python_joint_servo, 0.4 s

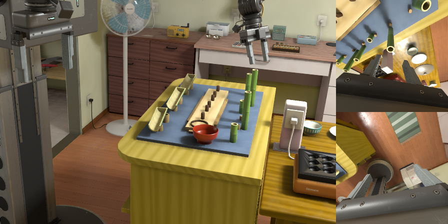R joints -37 138 39 118 -64 28 155, 454 -357 368, 0 0 -100, 0 -100 0, 110. L joints 70 66 -60 67 -78 -6 58, 565 599 204, 32 -8 -94, 47 88 8, 57. Torso joints 774. Base. Camera 1111 -947 629, -48 79 -38, 85 53 3
right.servo_j([-0.641, 2.405, 0.686, 2.059, -1.120, 0.486, 2.706])
right.gripper.move(0.110)
left.servo_j([1.217, 1.149, -1.051, 1.171, -1.368, -0.112, 1.006])
left.gripper.move(0.057)
torso.move(0.774)
base.move(0.000, 0.000, 0.000)

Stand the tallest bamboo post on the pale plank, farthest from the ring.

right.servo_j([-0.640, 2.404, 0.687, 2.062, -1.120, 0.485, 2.708])
left.servo_j([1.377, 1.042, -1.290, 0.966, -1.460, -0.046, 0.965])
left.gripper.move(0.039)
